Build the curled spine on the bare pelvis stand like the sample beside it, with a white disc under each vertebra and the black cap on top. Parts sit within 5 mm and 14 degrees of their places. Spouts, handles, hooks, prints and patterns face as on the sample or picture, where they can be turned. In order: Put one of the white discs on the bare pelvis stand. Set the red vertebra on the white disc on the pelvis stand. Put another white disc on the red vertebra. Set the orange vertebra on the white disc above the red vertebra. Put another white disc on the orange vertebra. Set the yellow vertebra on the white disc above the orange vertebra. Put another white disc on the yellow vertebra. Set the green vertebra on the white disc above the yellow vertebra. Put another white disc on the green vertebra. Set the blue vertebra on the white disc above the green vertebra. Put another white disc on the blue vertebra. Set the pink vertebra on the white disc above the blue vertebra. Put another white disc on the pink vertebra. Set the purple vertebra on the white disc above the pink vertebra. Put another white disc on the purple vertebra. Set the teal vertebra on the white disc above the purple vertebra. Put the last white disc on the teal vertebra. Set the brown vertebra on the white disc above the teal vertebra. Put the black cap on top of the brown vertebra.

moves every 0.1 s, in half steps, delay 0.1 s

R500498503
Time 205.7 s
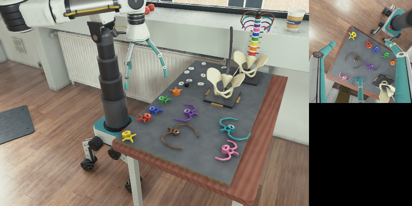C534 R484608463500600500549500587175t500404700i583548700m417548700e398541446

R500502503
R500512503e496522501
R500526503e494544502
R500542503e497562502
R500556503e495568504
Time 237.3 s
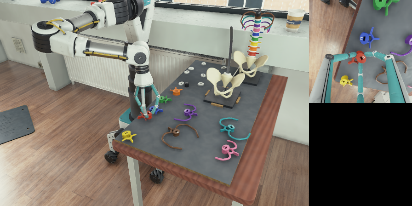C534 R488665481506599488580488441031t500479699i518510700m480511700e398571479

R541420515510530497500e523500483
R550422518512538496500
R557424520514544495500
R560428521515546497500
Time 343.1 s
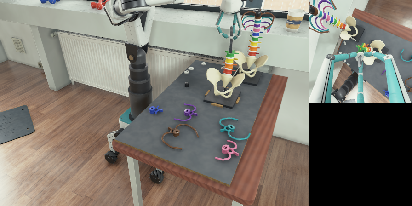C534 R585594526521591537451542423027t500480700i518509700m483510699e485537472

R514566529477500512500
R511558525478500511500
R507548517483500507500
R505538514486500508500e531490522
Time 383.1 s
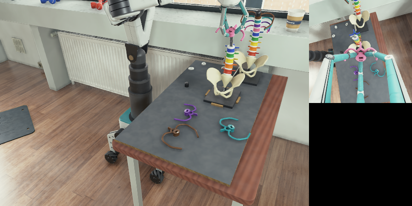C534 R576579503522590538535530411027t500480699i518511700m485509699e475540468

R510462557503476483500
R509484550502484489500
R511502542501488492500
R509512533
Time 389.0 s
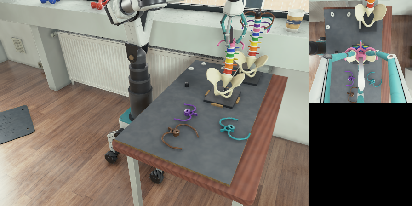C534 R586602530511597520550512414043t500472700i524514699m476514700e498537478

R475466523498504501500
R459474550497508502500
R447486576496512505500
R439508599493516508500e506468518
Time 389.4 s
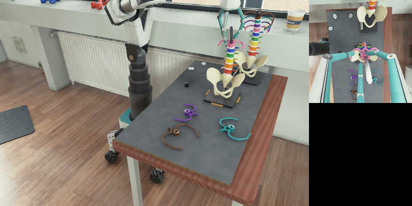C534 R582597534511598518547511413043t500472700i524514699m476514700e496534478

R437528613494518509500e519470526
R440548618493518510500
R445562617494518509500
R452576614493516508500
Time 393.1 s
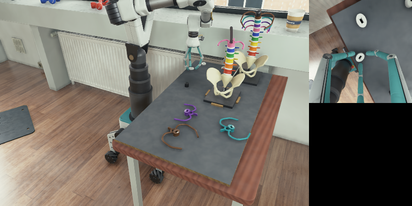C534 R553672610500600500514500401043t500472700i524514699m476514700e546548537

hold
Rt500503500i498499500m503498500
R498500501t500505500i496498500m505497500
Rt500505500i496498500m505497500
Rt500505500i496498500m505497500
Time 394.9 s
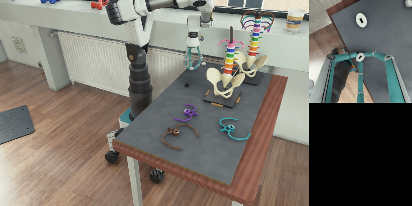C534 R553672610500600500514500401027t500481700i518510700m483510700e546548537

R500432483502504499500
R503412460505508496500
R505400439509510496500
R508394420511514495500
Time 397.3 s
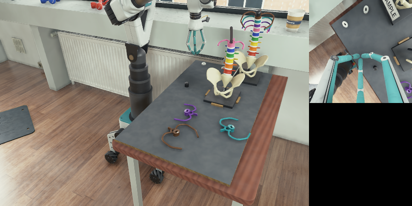C534 R553637587506599512498512401015t500486700i512507699m489507700e521528502

R425528584492500503500e549480591
R417532593494500505500e552482608
R414536595492500506500i501500500
R415540597492500506500
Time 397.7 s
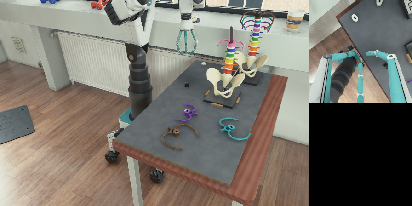C534 R541642601505600508498508400042t500473700i523514699m476514700e529525517

R414544593491500504500
R422542587492500503500
R428540578494500505500
R443534564e519514597
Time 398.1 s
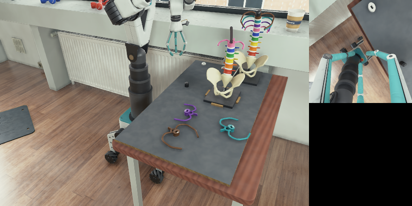C534 R527649616502600502498502400042t500473700i524514699m476514700e538524540

R452528550497500502500e514514579
R467520536498500501500e507508557
R476512525498500501500
R489506513
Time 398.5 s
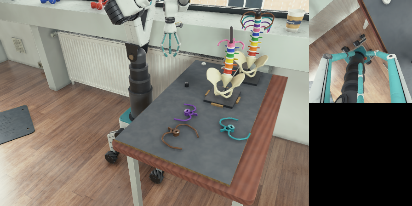C534 R519654624501600500498500400042t500473700i524514699m476514700e541526556

R495502506
hold
hold
hold
hold
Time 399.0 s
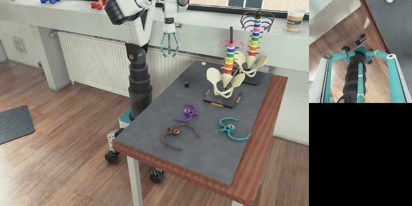C534 R518655625500600500498500400042t500473700i524514699m476514700e541527559

B495501500
B486502500
B475503500
B465503500
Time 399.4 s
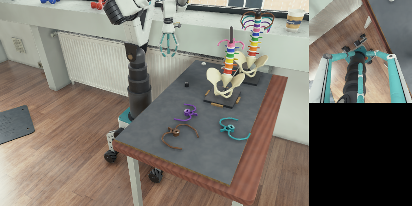C534 R516655627500600500498500400042t500473700i524514699m476514700e539527560

B456504500
B447505500
B440506500
B435507500
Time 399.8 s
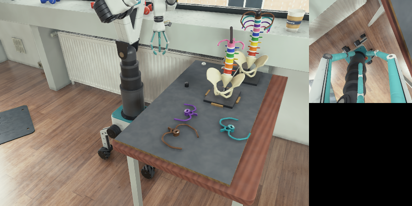C534 R500655637500600500498500400042t500473700i524514699m476514700e525527570

B431507500
B429507500
B428507500
B429507500
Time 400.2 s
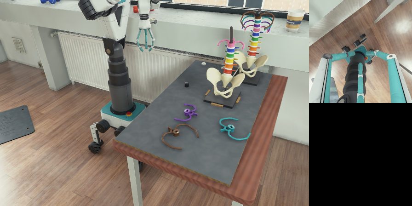C534 R476655654500600500498500400042t500473700i524514699m476514700e502527586

B431507501
B435507501
B441506500
B448505500
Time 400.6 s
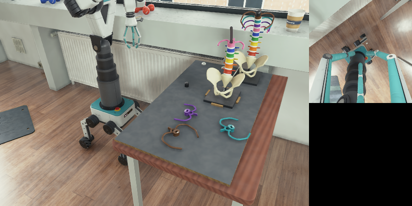C534 R453655670500600500498500400042t500473700i524514699m476514700e479527602

B456504500
B464504500
B474503500
B485502500
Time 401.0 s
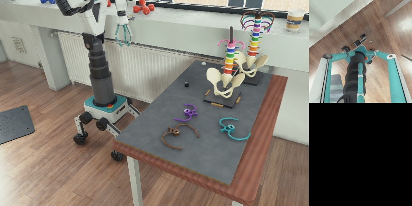C534 R439655680500600500498500400042t500473700i524514699m476514700e463527613

hold
hold
hold
hold
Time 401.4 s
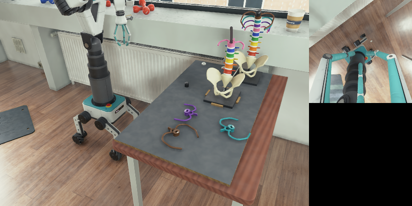C534 R438655682500600500498500400042t500473700i524514699m476514700e460527615

hold
hold
R502504493e505510486
R505512484500502500500e510522473
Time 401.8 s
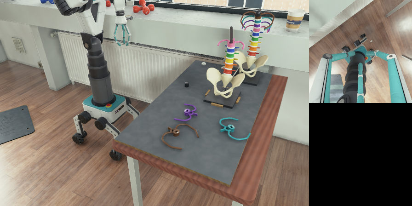C534 R437655682500600500498500400042t500473700i524514699m476514700e460527615

R513526463500506500500e520548443
R521542447500508500500e524570425
R528562427500512500500e521576413
R533578416500514500500
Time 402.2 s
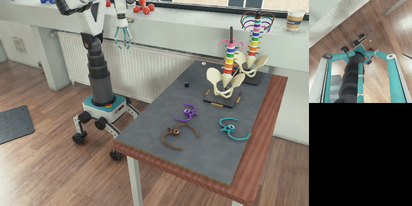C534 R440659675500600500495500400042t500473700i524514699m476514700e463534608

R534592411499516498500e509586411
R532598412499516498500
R527608418499516498500
R526612424499516498500e498590432
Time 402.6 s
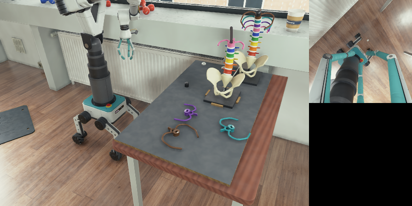C534 R446675660500600501485500401042t500473700i524514699m476514700e465547593

R525616432499514498500e492606432
R520620436498514501500e489606438
R519624441498514501500e486604451
R517626448499514498500e475620442
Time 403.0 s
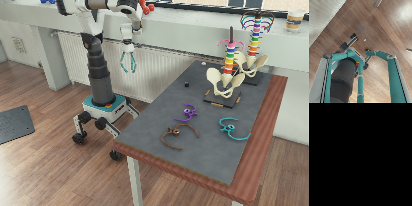C534 R450695648500600500477500403042t500473700i524514699m476514700e464564582

R514628455499514498500e456644426
R511632457499514498500e434666420
R509632461499514498500e422664431
R507634465499512498500e418654449
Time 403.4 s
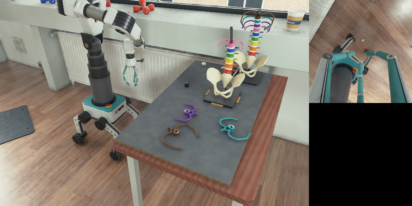C534 R453717640499600500469500405042t500473700i524514699m476514700e457587571

R503634470499512498500e424634471
R504636475499512498500
R503636480500510497500e440606509
R503638483500510497500e439604518
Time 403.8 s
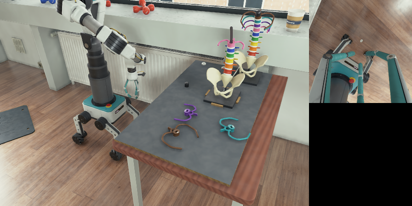C534 R453741635499600500462499407042t500473700i524514699m476514700e445611565

R501638487502508499500
R497636490499508498500
R498626494499508498500
R498616497
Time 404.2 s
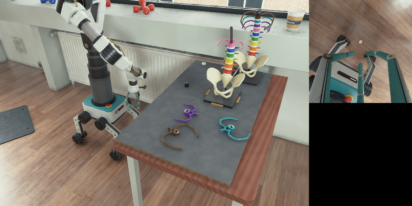C534 R454764632499600500458499409042t500473700i524514699m476514700e436628570

R498596497500506497500
R498578501
R498554501
R498536501
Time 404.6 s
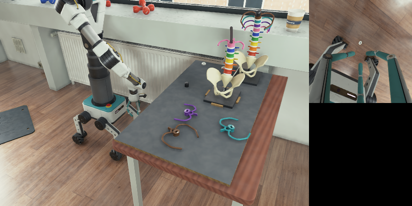C534 R453781632500600500455500411042t500473700i524514699m476514700e430638580

R498518501
hold
R500500500500502500500
hold
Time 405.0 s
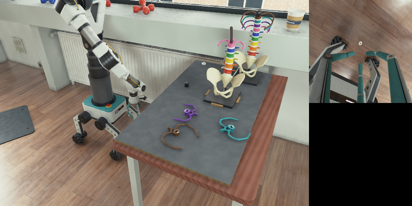C534 R453785632500600500455500411042t500473700i524514699m476514700e429641583

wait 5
R500498500
hold
hold
R498500501
R498508501e499512498
R497518502e496526495
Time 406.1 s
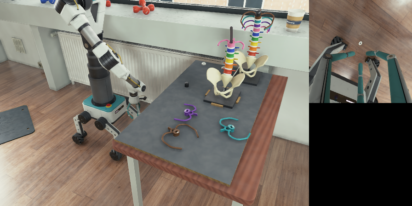C534 R453785632500600500454500411042t500473700i524514699m476514700e428641583

R495532504e497540492
R495542504e497552490
R497552502e496562491
R497562502e495570496
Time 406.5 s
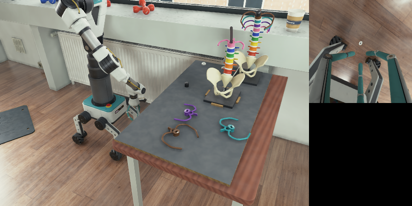C534 R452791632500600500454500411042t500473700i524514699m476514700e428647582

R497560502501500502500e498568494
R497558502e500566493
R498550501e505560486
R500550503e505560486
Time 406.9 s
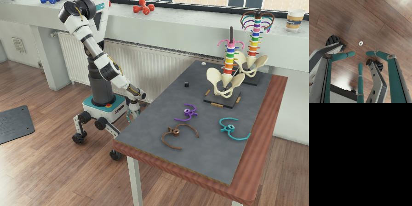C534 R452801633499600501454500411042t500473700i524514699m476514700e427658581

R498550501e505562486
R497550502e505562486
R498552501e505562486
R498550501e507562485
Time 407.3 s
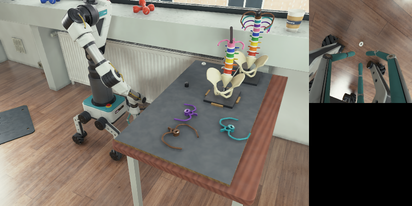C534 R451810633499600501454500411042t500473700i524514699m476514700e428669579

R498548501e507562485
R497546502e507560482
R498548501e507562485
R500548503e507564485
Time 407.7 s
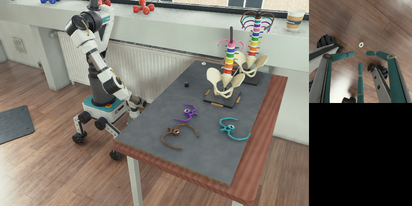C534 R451819633499600501454500411042t500473700i524514699m476514700e429679576

R500552500e504566485
R500552500e504566485
R500552500e504566485
R500548500e505564484
